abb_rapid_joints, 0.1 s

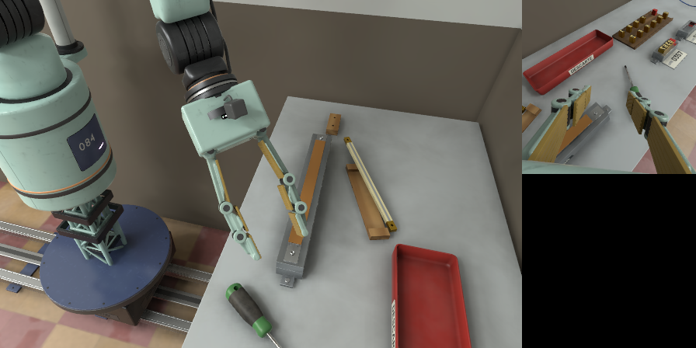R joints 13 37 135 -148 38 7, 737 -283 125, 54 -47 -70, -76 -64 -16, 73. Torso joints 147. Camera 816 -641 600, -20 70 -68, 96 27 -1
MoveAbsJ [13.4,36.7,134.8,-148.0,38.4,6.8], vmax, fine, tool0;
g_MoveTo 73.3;
Set_torso [147.1];

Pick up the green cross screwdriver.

MoveAbsJ [14.1,43.2,139.6,-154.6,58.3,8.2], vmax, fine, tool0;
